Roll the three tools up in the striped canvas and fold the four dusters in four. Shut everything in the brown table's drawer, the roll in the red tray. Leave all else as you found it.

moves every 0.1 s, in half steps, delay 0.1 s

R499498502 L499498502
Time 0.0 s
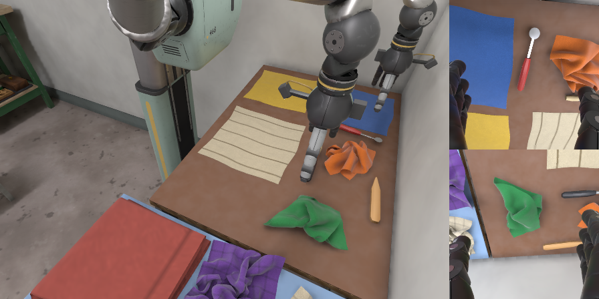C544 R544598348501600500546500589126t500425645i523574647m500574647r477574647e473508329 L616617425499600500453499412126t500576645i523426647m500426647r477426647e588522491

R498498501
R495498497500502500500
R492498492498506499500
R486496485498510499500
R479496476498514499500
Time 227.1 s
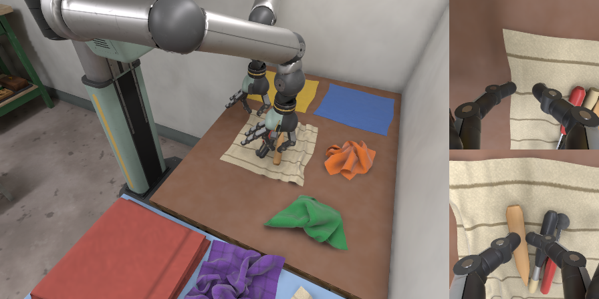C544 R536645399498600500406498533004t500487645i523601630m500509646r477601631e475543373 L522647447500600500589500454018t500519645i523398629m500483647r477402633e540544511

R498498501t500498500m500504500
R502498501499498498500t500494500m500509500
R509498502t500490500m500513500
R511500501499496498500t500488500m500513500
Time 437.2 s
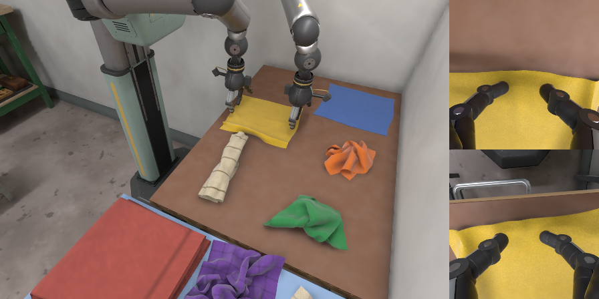C544 R506649462500600500546500589036t500472645i523601630m500526647r477601631e490538402 L557650436500600500454500411036t500528645i523398629m500474647r477397629e541543500

R498498499 L498498499
hold
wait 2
R498502501 L499502502
R498506501 L499506504
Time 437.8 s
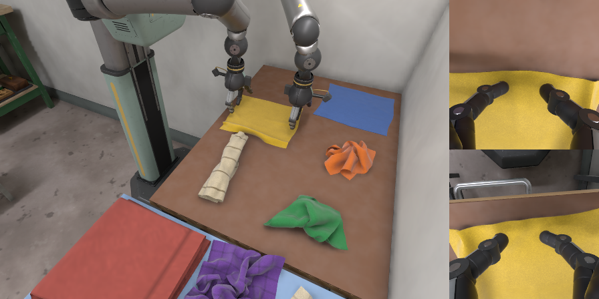C544 R506649462500600500546500589036t500472645i523601630m500526647r477601631e490537402 L557650435500600500454500411036t500528645i523398629m500474647r477397629e541543500

R498510501 L499510504
R498512501 L499512504
R498510501 L499510504
R498506501e502502506 L499506504
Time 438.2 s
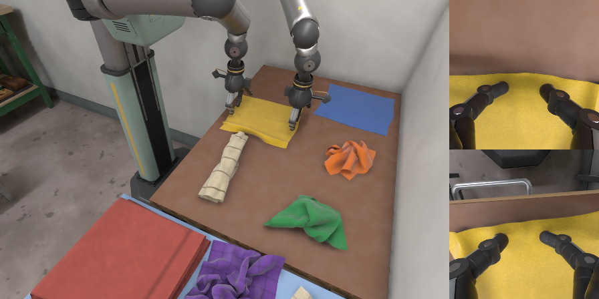C544 R506651461500600500546500589036t500472645i523601630m500526647r477601631e490539402 L558652436500600500454500411036t500528645i523398629m500474647r477397629e541544500

hold
R498500501
hold
hold
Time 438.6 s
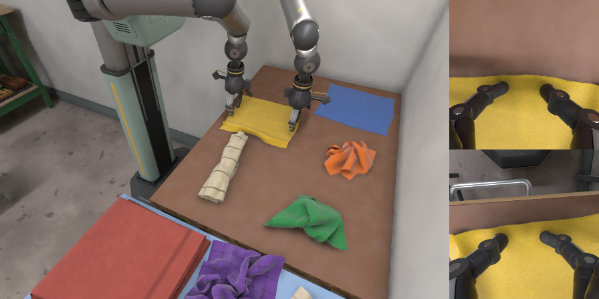C544 R506652461500600500546500589036t500472645i523601630m500526647r477601631e490539403 L558653436500600500454500411036t500528645i523398629m500474647r477397629e541545500

hold
R498500501 L496502501
R498502501
R498504501 L499504502
R498504501
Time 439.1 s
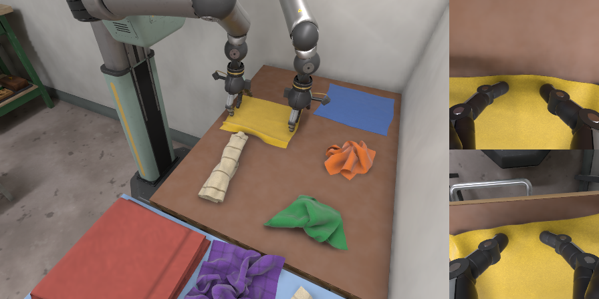C544 R506652461500600500546500589036t500472645i523601630m500526647r477601631e490539403 L558653436500600500454500411036t500528645i523398629m500474647r477397629e541545500

R498504501 L498504501
L498504501
R498504501
hold
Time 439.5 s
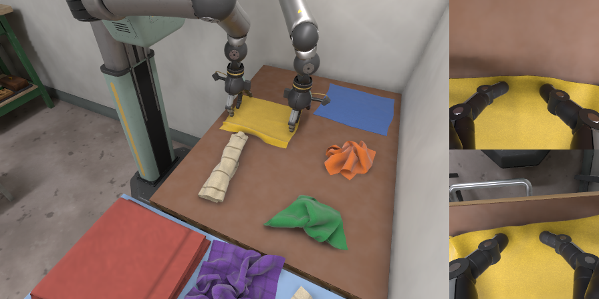C544 R506653461500600500546500589036t500472645i523601630m500526646r477601631e490540403 L558654436500600500454500411036t500528645i523398629m500474646r477397629e541546500

hold
Rt500503500m500498500r500502498 Lt500497500m500503500
R498502501t500505500m500496500 Lt500496500m500505500
hold
Rt500505500 Lt500496500m500504500
Rt500504500m500496500 Lt500496500m500504500
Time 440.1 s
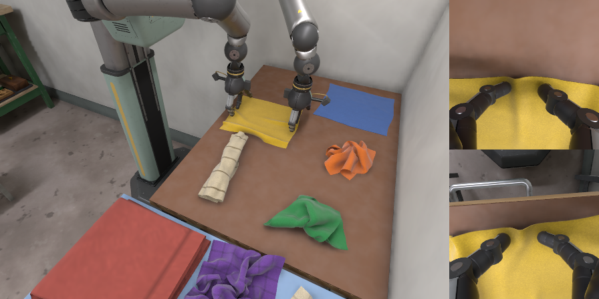C544 R506653461500600500546500589030t500475645i523601630m500523646r477600631e490540403 L558654436500600499454499411030t500525645i523398629m500478646r477397629e541546500

Rt500504500 Lt500496500m500504500
Rt500504500 Lt500496500m500504500
Rt500504501m500497501 Lt500496500m500504500
R498504501t500504501m500497501 Lt500496500m500504500
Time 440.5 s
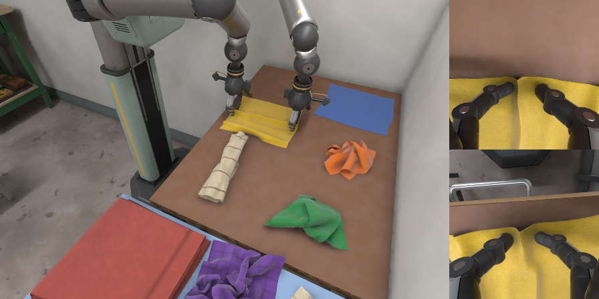C544 R506653461500600500546500589023t500479645i523601630m500520646r477600631e490540403 L558654436500600499454499411022t500521644i523398629m500482646r477397629e541546500

Rt500504500m500496500 Lt500496501m500504501
R498504501t500505500m500495500 L499504502m500504501
Rt500506500m500495500 Lt500496500m500504500
R501502502 Lt500495500m500505500
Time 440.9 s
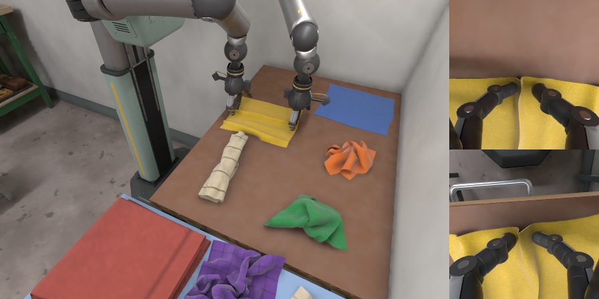C544 R506653461500600500546500589015t500483645i523601630m500516646r477600631e490540403 L558654436500600499454499411014t500518645i523398629m500486647r477397629e541546500

Rt500505500m500496500 Lt500495500m500505500
Rt500505500m500495500 L499504504t500495500m500504500
Rt500505500 Lt500496500m500505500
R498504501t500505500m500496500 Lt500496500m500505500
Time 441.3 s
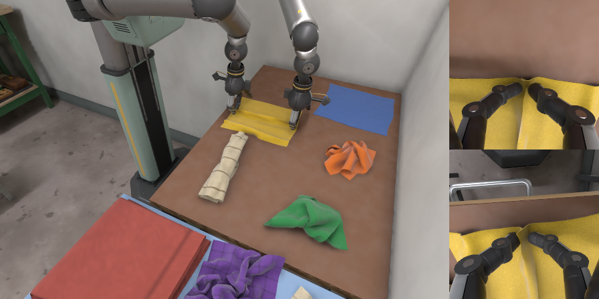C544 R506653461500600500546500589005t500488645i523601630m500511646r477600631e490540403 L558654436500600499454499411005t500513645i523398629m500491646r477397629e541546500

Rt500505500m500495500 L499502502t500496500m500505500
Rt500501500 Lt500495500m500506500
R498502501m500499500 Lt500495498i500501501m500508496r500501500
Rt500506497i500500499m500491496r500502499 Lt500490495i500504503m500516492r500504503
R498504501t500511495i500497502m500484492r500498501 Lt500485493i500506505m500522488r500506505
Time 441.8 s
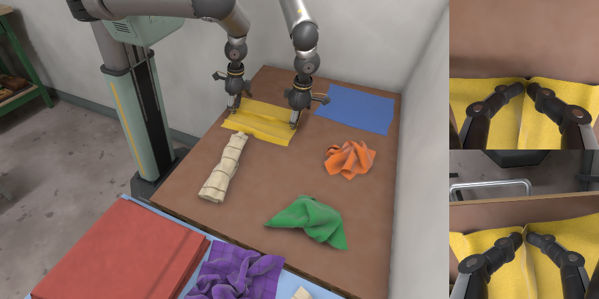C544 R506653461500600500546500589002t500490645i523601630m500509647r477600631e490540403 L558654436500600500454500411002t500512645i523398630m500492647r477399630e541546500

Rt500514494i500494505m500479490r500495504 Li500506505r500506505
Rt500514494i500494505m500480490r500494505 Li500506505r500506505
Ri500495503r500494505 Li500506505r500506505
Ri500496503r500494505 Li500507505r500507505
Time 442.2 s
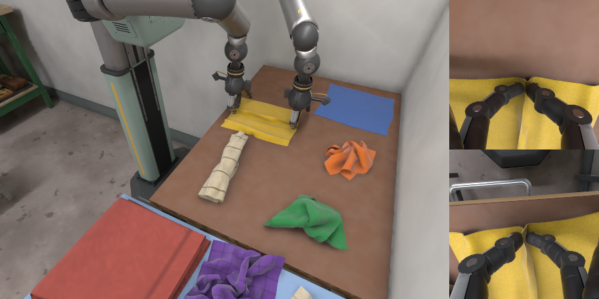C544 R506653461500600500546500589000t500491645i523593637m500509647r477596635e490540403 L558654436500600500454500411000t500511645i523405635m500493647r477405635e541546500

Rr500493505 Li500506504r500507504
Ri500495503r500494504 L497504503r500505503
Ri500498501r500497502 Li500504502r500505503
Rr500498501 Li500504502r500507504
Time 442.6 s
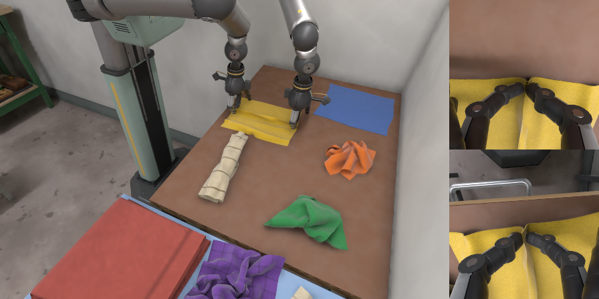C544 R506653461500600500546500589000t500491645i523588641m500509647r477589640e490540403 L558654436500600500454500411000t500511645i523412640m500493647r477412640e541546500

Ri500498501r500497501 Li500504502r500506503
R498504501i500496502 Li500505502
Rr500496502 Li500505502r500503501
Ri500496502r500494503 Li500505502r500503501
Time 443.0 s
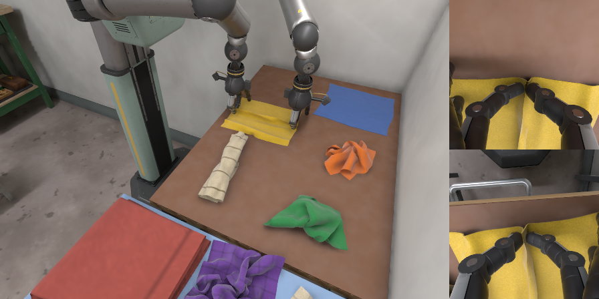C544 R506653461500600500546500589000t500491645i523585642m500509647r477585641e490540403 L558654436500600500454500411000t500511645i523417643m500493647r477419644e541546500

Ri500496502r500494503 Li500504502r500503501
R498502501i500496502
Ri500496502r500496501
R498504501
Ri500498501
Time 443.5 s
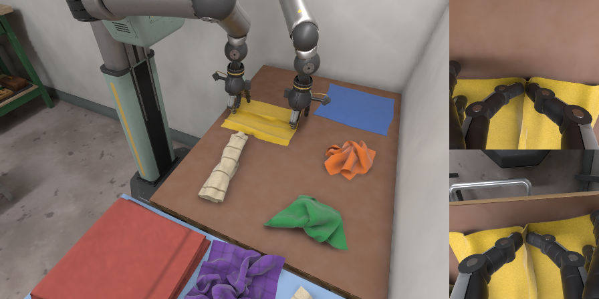C544 R506653461500600500546500589000t500491645i523580644m500509647r477578645e490540403 L558654436500600500454500411000t500511645i523422645m500493647r477422645e541546500

hold
Ri500499500
Ri500499500
Ri500499500
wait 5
R499494502 L496494499
R499484504 L495484497
R500472506 L497472495
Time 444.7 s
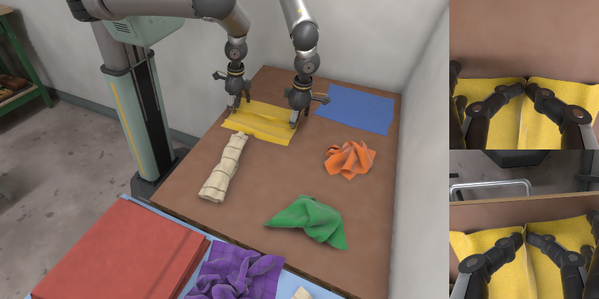C544 R506652462500600500546500589000t500491645i523578645m500509647r477577645e490540403 L558653436500600500454500411000t500511645i523422645m500493647r477422645e541546500

R500462508 L497464495502500499500
R501458510501498498500 L495458497504500499500
R502458508503500497500 L498456501504500499500
R502460508504500499500 L499458502504500499500
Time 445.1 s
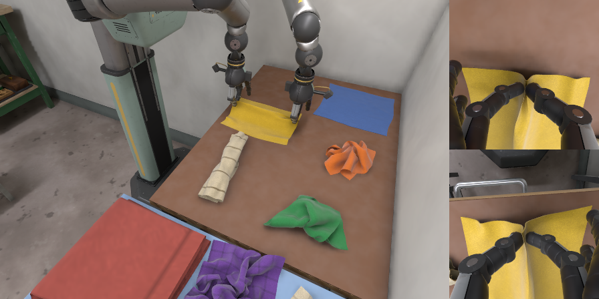C544 R507644463501600501546499589000t500491645i523578645m500509647r477577645e489535403 L557645435500600501454501411000t500511645i523422645m500493647r477422645e540541499

R502460508504500499500e492472492 L502460506505500497500
R502460508505500497500e489470490 L502460508505500497500
R502462508505500497500e488476487 L503460510505500497500
R500470506 L500468508
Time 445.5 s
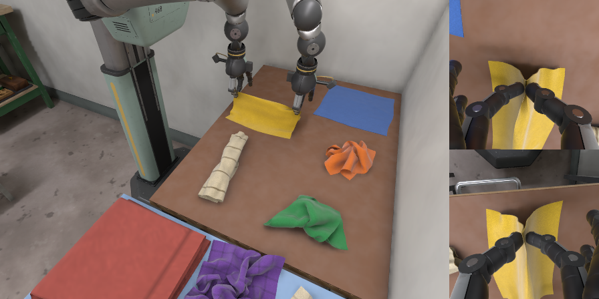C544 R508635465503600505546495589000t500491645i523578645m500509647r477577645e487529400 L558637436502600505454505411000t500511645i523422645m500493647r477422645e539535499

R499478504502500499500 L500478508502500499500
R499488502 L502490506
hold
hold
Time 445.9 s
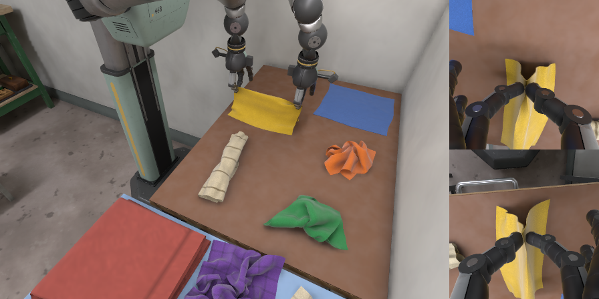C544 R508631465503600506546493589000t500491645i523578645m500509647r477577645e486526399 L559633437503600506454507412000t500511645i523422645m500493647r477422645e539532500

hold
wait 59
R499498502 L499496502
R503490510501500498500 L501488510503500497500
R506480517505500497500 L505480519505500497500
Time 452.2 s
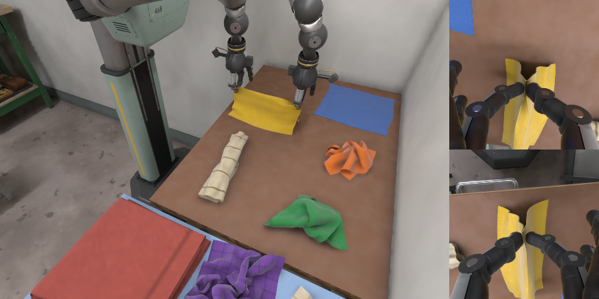C544 R508631465503600506546493589000t500491645i523578645m500509647r477577645e486526399 L559633437503600506454507412000t500511645i523422645m500493647r477422645e539532500

R511470526507500496500 L511470528507500496500
R517464535509500496500 L515462535509500496500e495468503
R519462541509500496500 L516460539509500496500e490456503
R519466543511500495500 L520466544509498496500
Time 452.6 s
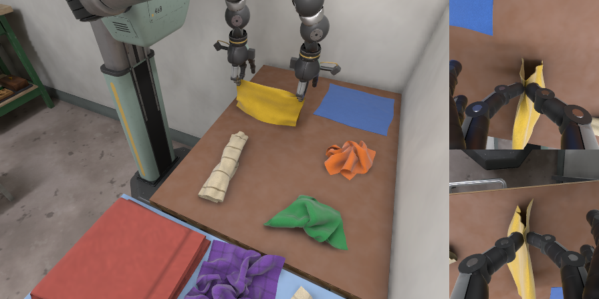C544 R511626471506599511546487588000t500491645i523578645m500509647r477577645e486524399 L562627443506599512454513412000t500511645i523422645m500493647r477422645e539527501

R520478546511500493500 L521476548511498495500
R523488550509500494500 L523488550511500495500
R526494551507500496500 L526494551509500496500
R526498553507500496500 L524498554507500496500
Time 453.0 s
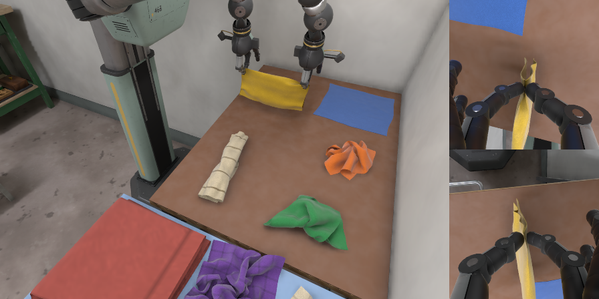C544 R516620481510598518545479587000t500491645i523578645m500509647r477577645e487524403 L567622453509598519455521413000t500511645i523422645m500493647r477422645e539521504

R524500554507500496500e516506537 L524498554505500497500
R524500554505500497500e516504539 L524498552505500497500
R524498554505500497500 L524498554505500497500
R524498552505500497500 L524498554505500497500
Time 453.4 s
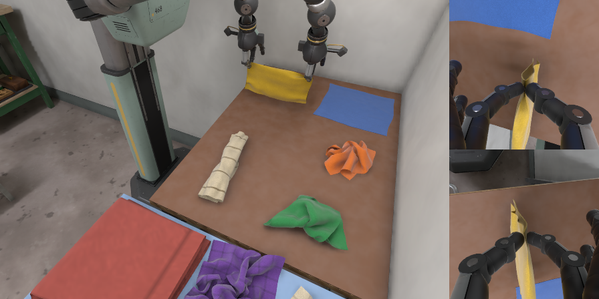C544 R522620493512597523544474586000t500491645i523578645m500509647r477577645e491525411 L572622465512596524456526414000t500511645i523422645m500493647r477422645e541519511

R523500550505500497500 L522498552506500498500
R523500550505500497500 L523498550506500498500
R524498552505500497500 L524500552505500497500
R524498552505500497500 L524498552
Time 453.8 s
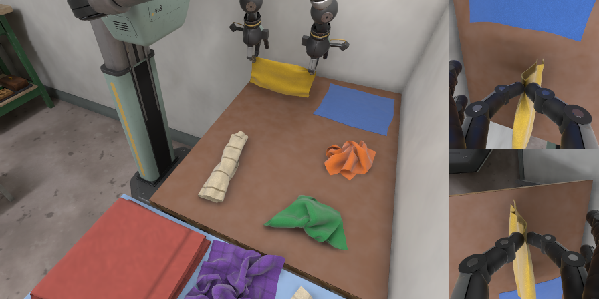C544 R527621505513595526544470585000t500491645i523578645m500509647r477577645e494528420 L578622477513595527456530415000t500511645i523422645m500493647r477422645e543518517

R524498552505500497500 L524498554505500497500
R524500552505500495500e507506544 L524498552505500497500
R523500550505500495500 L521500550505500497500
R523498550507500496500 L522500552507500496500
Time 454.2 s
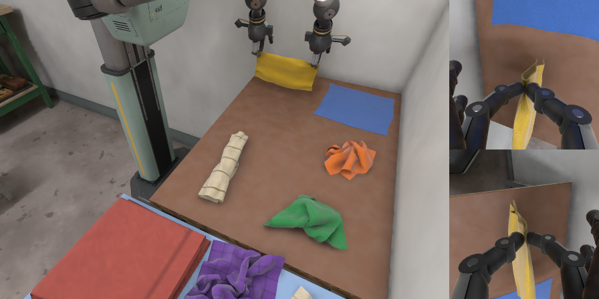C544 R533621516515594530543466584000t500491645i523578645m500509647r477577645e496530429 L584622488515594530457534417000t500511645i523422645m500493647r477422645e545517524

R523500550509500496500 L523500550509500496500
R522502544509500494500 L520500544509500496500
R507510519511500493500 L506508517511500493500
R491516488513500493500 L491516488513500493500
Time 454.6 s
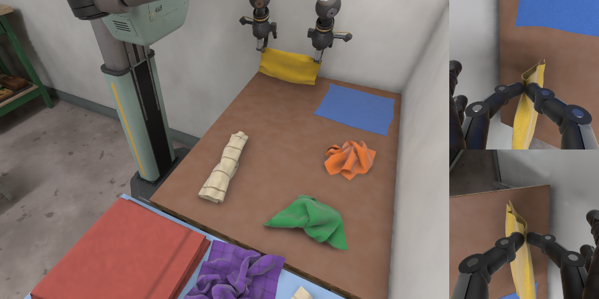C544 R539621528518592535542461582000t500491645i523578645m500509647r477577645e497534437 L590622500518592536458540419000t500510645i523422645m500493647r477422645e546517529

R478522464513500493500 L478522464513500493500
R473526453511500495500e494518437 L476524455511500493500
R472530458507500496500e491518442 L474530455507500496500
R476534463505500497500 L475534461503500497500e489534443
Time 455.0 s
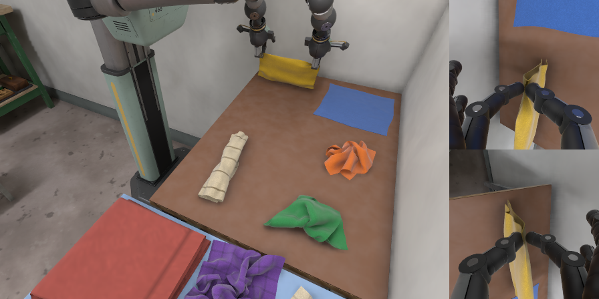C544 R536626522522588543540452578000t500491645i523578645m500509647r477577645e496538425 L587627494522587543460549422000t500510645i523422645m500493647r477422645e545522517

R476540465504500499500 L478538464503500497500e488532445
R478542462504500499500 L478540464
R476544463504500499500 L476544463504500499500
R478540462505500497500 L478540462505500497500
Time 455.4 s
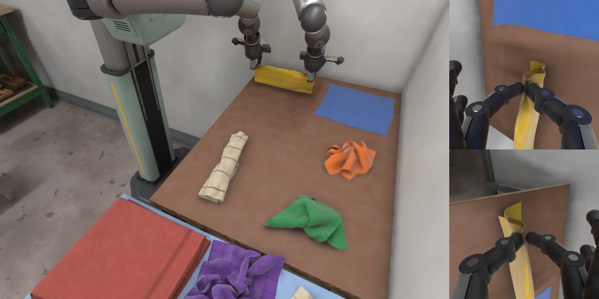C544 R532635514524586545540449576000t500491645i523578645m500509647r477577645e495543415 L582636486523586546461552424000t500510645i523422645m500493647r477422645e542529506

R478540462 L478540464
R476540463504500499500 L478538462503500497500
R475536461506500498500 L475534461503500497500
R475532459505500497500 L475530459503502497500
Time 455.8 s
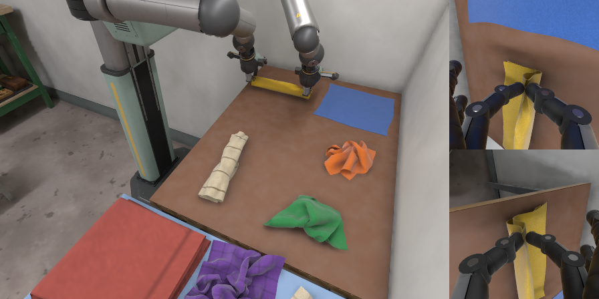C544 R527644506525584548539446574000t500491645i523578645m500509647r477577645e492551406 L578645478524584549462555426000t500510645i523422645m500493647r477422645e538539496

R478522464 L478522464503502497500
R483512473502500499500 L483512473503500497500
R491506488502500499500 L491504488
R495502497
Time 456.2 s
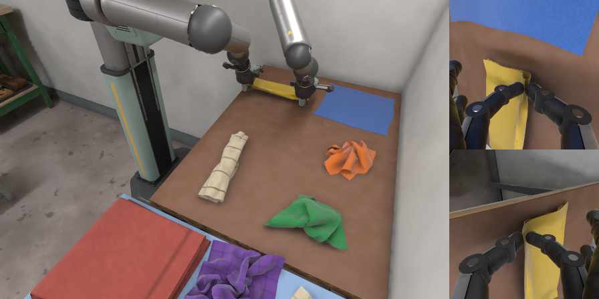C544 R523649498526582551538443573000t500491645i523578645m500509647r477577645e487555397 L574650470526582551462558427000t500510645i523422645m500493647r477422645e532547487

hold
hold
hold
hold
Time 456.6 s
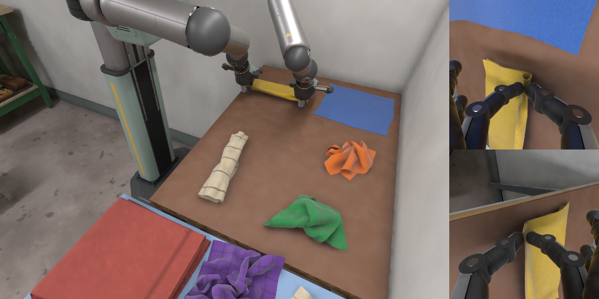C544 R523650497527582551538443573000t500491645i523578645m500509647r477577645e487555396 L574651469526582551463558427000t500510645i523422645m500493647r477422645e531547486

L498498501
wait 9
Rt500508496i500505497m500485493r500506498 Lt500492496i500495497m500515492r500495498
Rt500497499i500514492m500499497r500515492 Lt500502499i500486492m500500497r500484491
Rt500488500i500519489m500509499r500522487 Lt500510500i500482489m500489499r500482489
Rt500487500i500516490m500511500r500516489 Lt500512501i500482488m500487500r500481487
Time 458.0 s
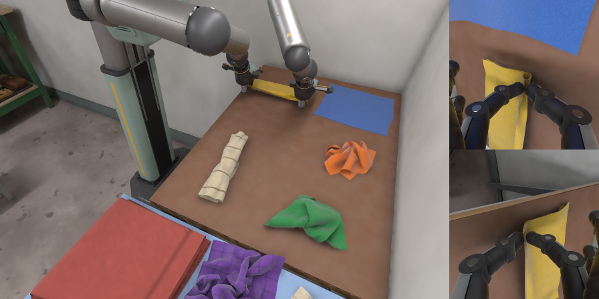C544 R523650497526582551538443573001t500491645i523582643m500509647r477583643e487555396 L574651469526582551463558427001t500511644i523418643m500492647r477417643e531547486

Rt500488501i500511492m500511501r500512491 Lt500511501i500486490m500487501r500487490
Rt500494501i500508494m500506501r500506495 Lt500506500m500494501r500493494
Rt500497500m500502500 Lt500502500r500497497
Rt500499500 Lr500499499
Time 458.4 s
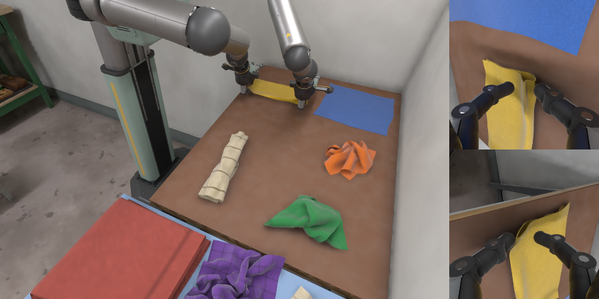C544 R523650497526582551538443573023t500479645i523599632m500520647r477601631e487555396 L574651469526582551463558427024t500521645i523398630m500480646r477399630e531547486

hold
hold
R498498499498500501500e503492505 L498496501499500502500
R497498495494500502500 L497496497495500503500
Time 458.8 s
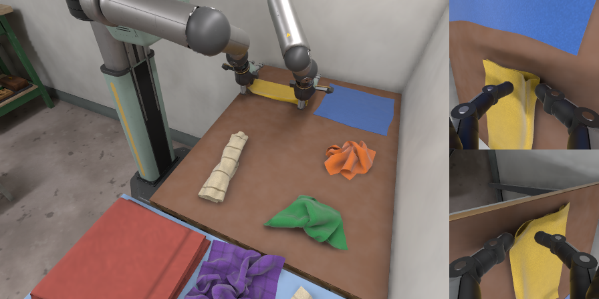C544 R523650497526582551538443573024t500478645i523603629m500520646r477602629e487555396 L574651469526582551462557427024t500522645i523397629m500480647r477398629e531547486

R494496493491500504500 L497496495489500505500
R494496491487500507500 L494496493487500505500
R493496489486500508500 L494498491486500508500
R493498489486500508500 L494498491486502508500
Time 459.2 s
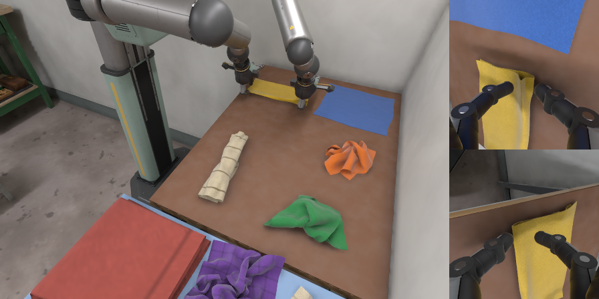C544 R522649495523587544540450577024t500478645i523603629m500520646r477602629e488552399 L573650467523587544460550423024t500522645i523397629m500480647r477398629e534544490

R493498489485500506500 L492498492486502508500
R493498489485500506500 L492500492486500508500
R493500489486500508500 L491500490486498508500
R493500489486500508500 L493500489486500508500
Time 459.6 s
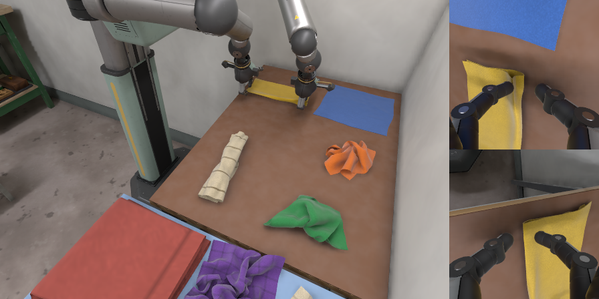C544 R521649492518592535542461582024t500478645i523603629m500520646r477602629e491547404 L572651465518592535457539418024t500522645i523397629m500480647r477398629e538541496

R491500490486500508500 L493500489486500508500
R493500489486500508500 L491500490486500508500
R493500489486500508500e510482530 L491498490487500507500
R493498489485500506500 L494498491485500506500
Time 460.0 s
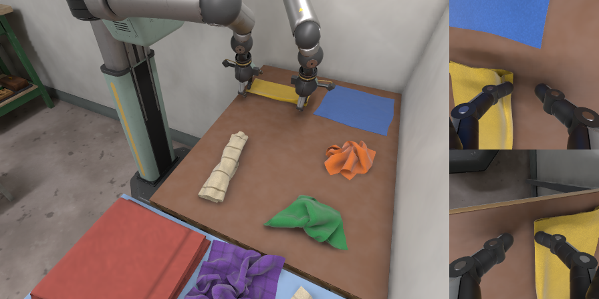C544 R519650490513596525544472585024t500478645i523603629m500520646r477602629e493545409 L571651462512596524455527415024t500522645i523397629m500480647r477398629e542540502

R493494487485500506500 L491496490485500506500
R493490489487500507500 L491490490486500508500
R491482488486500508500 L491480488486500508500
R491474488486500508500 L491472488487500507500
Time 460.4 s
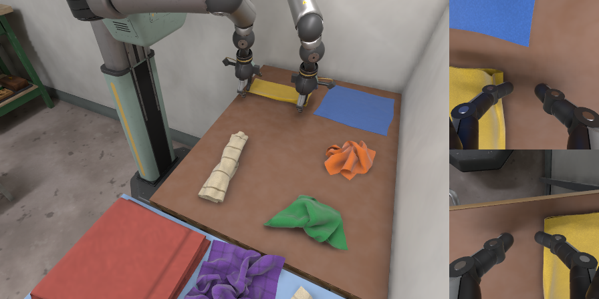C544 R518649487507599514545484588024t500478645i523603629m500520646r477602629e495541415 L569650460507599514454516412024t500522645i523397629m500480647r477398629e545538509

R493474489489500505500 L491474490489500507500
R494480491491500504500 L492482492491500504500
R497488495 L497488495
R498496499 L498494499
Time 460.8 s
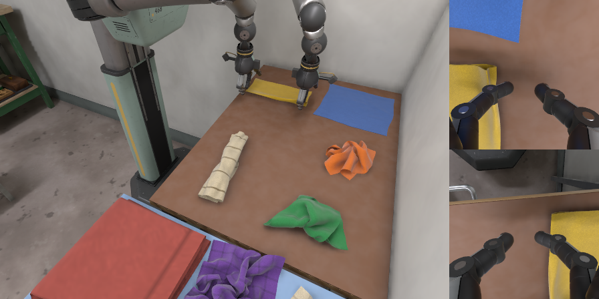C544 R517644485504600506546493589024t500478645i523603629m500520646r477602629e495536419 L568645457504600506454507412024t500522645i523397629m500480647r477398629e546536514

hold
hold
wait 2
R494486485t500497500m500503500 L492486494t500503500m500497500
R491474465 L485474483t500505500m500495500
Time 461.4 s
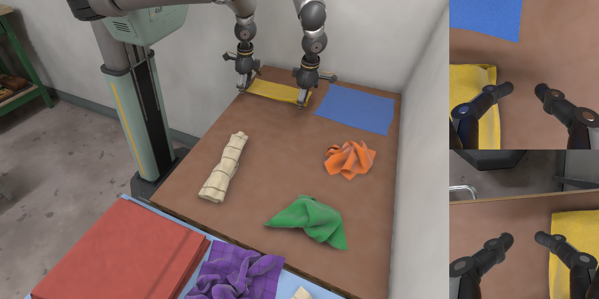C544 R517644485503600506546493589024t500478645i523603629m500520646r477602629e495536420 L568645457503600506454507412024t500522645i523397629m500480647r477398629e547535515

R489460443e479466443 L476460471
R485456427e470458433 L470456464
R482466416 L468466457498502501500
R479484410499498502500 L469484452496502499500
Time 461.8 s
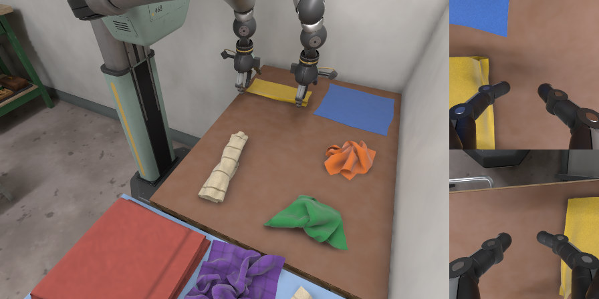C544 R515637474504600506546493589030t500476645i523603629m500523646r477602629e491529409 L564638452504600506454507412033t500526645i523397629m500475647r477398629e545531512

R479496410499496502500 L473496453493504498500
R480498408499496502500 L471500454491506498500
R478498409496496501500e455486437 L471498454491504498500
R476498409496496501500e451482440 L471498452493504498500
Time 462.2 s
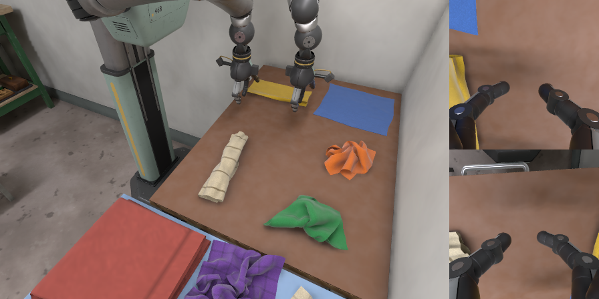C544 R511635454503600506544494590030t500475645i523603629m500523646r477602629e482526392 L558636441505600501451503413034t500527645i523397629m500475647r477398629e543531506

R477498411498496501500e451492445 L471498452493506498500
R478500409499496502500e446494444 L471498452491506496500
R476500409499496502500 L473498453491504496500
R477498411496496501500 L473500453491504498500
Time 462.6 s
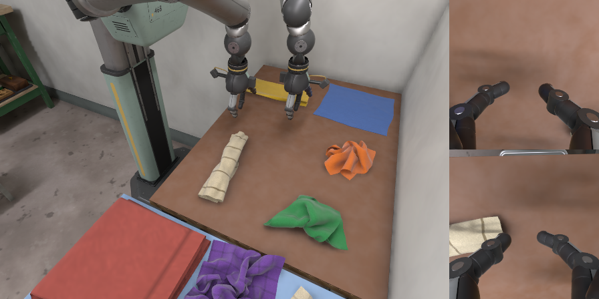C544 R507635433502600504541495591030t500475645i523603629m500523646r477602629e470523379 L552636430507600496448500415034t500527645i523397629m500475647r477398629e540532501

R477498413496496501500 L473498453491506498500
R477500413498496501500 L473498453493506498500
R476500409498496501500e434516453 L473498451493504498500
R475498411496496501500e438520458 L473500453491504498500
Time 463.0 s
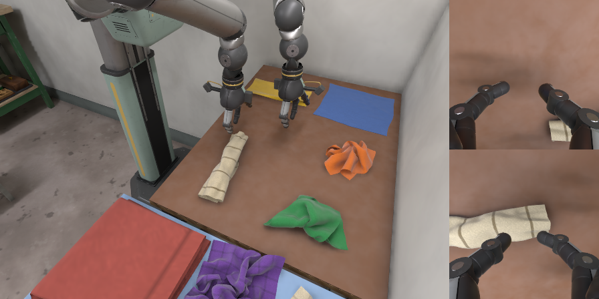C544 R502635413502600503538497592030t500475645i523603629m500523646r477602629e456523367 L547636419508599490445496417034t500527645i523397629m500475647r477398629e536534494

R475500411497496503500e439524462 L475498453491504498500
R476500415e440524468 L475498453493504498500
R475500413498496501500 L475498453493506496500
R474498416496496501500 L476500455493506496500
